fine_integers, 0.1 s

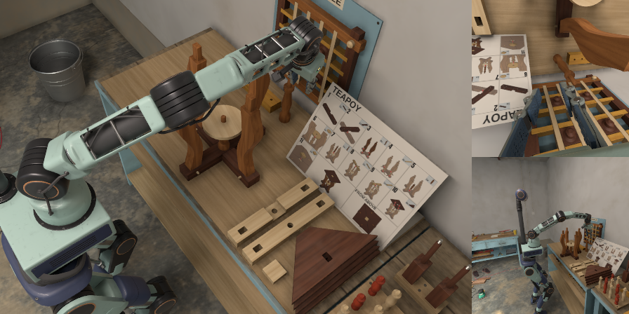R 742 -74 304, 34 22 -92, -26 96 13, 40. Base. Camera -1 -705 1247, 37 46 -81, 79 -61 1
74176,-7395,30398,-3288,27375,2533,4024,0,0,0

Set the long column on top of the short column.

76716,-2781,28114,-6392,26247,2597,4025,-7,-9,0
